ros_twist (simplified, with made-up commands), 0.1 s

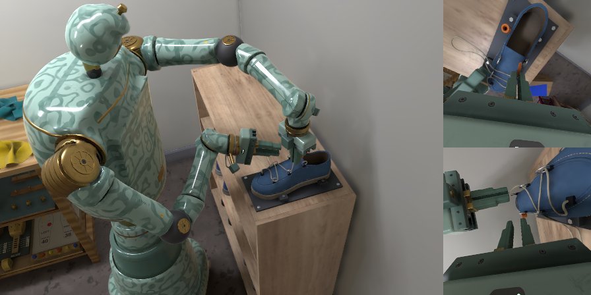R 507 90 123, 97 13 -22, -21 -9 -97, 16. L 566 43 133, 1 0 -100, 66 -75 0, 5. Base. Camera 534 -793 1016, -16 69 -70, 99 13 -9

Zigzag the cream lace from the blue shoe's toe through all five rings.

right_twist: {linear: {x: 0.041, y: 0.016, z: -0.043}, angular: {x: -0.04, y: 0.05, z: -0.06}}
right_gripper: {position: 0.016}
left_twist: {linear: {x: -0.013, y: 0.002, z: -0.006}, angular: {x: 0.07, y: -0.02, z: 1.61}}
left_gripper: {position: 0.000}
cmd_vel: {linear: {x: 0.000, y: 0.000}, angular: {z: 0.00}}
